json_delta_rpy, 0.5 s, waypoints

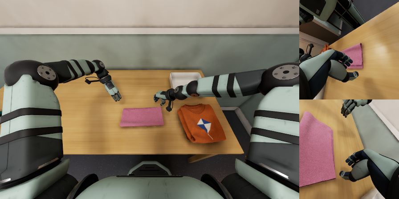R 513 -60 92, 7 5 -100, 65 76 8, 30, tips 13 18 104, 17 61 105, 4 61 105, -10 61 102. L 527 221 123, 11 0 -99, 75 66 8, 28, tips 12 -19 104, 18 -60 105, 4 -59 105, -10 -60 102. Base. Head 0 52. Camera 131 0 617, 61 0 -79, 0 -100 0

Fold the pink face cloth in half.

{"right": {"position": {"x": -40.1, "y": 5.0, "z": -32.8}, "rotation": {"roll": -2.0, "pitch": 2.5, "yaw": 31.0}, "thumb": {"thumb_x": -0.1, "thumb_y": -0.5, "thumb_z": 0.0}, "index": {"index_x": 0.3, "index_y": -0.8, "index_z": -0.3}, "middle": {"middle_x": -0.2, "middle_y": -0.6, "middle_z": -0.3}, "ring": {"ring_x": 0.0, "ring_y": 0.1, "ring_z": 0.0}}, "left": {"position": {"x": -30.5, "y": 62.8, "z": 1.8}, "rotation": {"roll": -1.0, "pitch": 4.1, "yaw": 34.0}, "grip": 0.36, "thumb": {"thumb_x": -0.2, "thumb_y": -0.2, "thumb_z": 0.6}, "index": {"index_x": 0.0, "index_y": 0.1, "index_z": 0.0}, "middle": {"middle_x": 0.0, "middle_y": 0.1, "middle_z": 0.0}, "ring": {"ring_x": 0.0, "ring_y": -0.1, "ring_z": 0.0}}}
